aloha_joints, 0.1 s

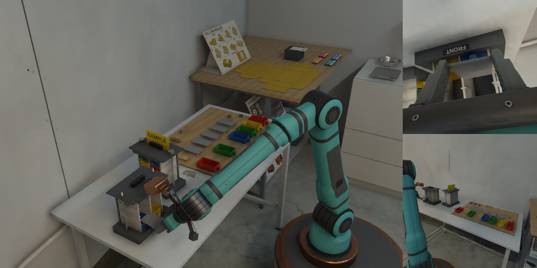R joints -42 13 104 -48 56 93, 708 394 87, 60 -29 -74, 43 90 0, 58. Base. Camera 350 1400 1045, 18 -86 -48, -98 -20 -2
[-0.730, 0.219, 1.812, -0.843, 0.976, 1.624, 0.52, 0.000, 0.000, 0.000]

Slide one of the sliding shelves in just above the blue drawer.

[-0.726, 0.220, 1.811, -0.845, 0.972, 1.622, 0.44, 0.000, 0.000, 0.000]
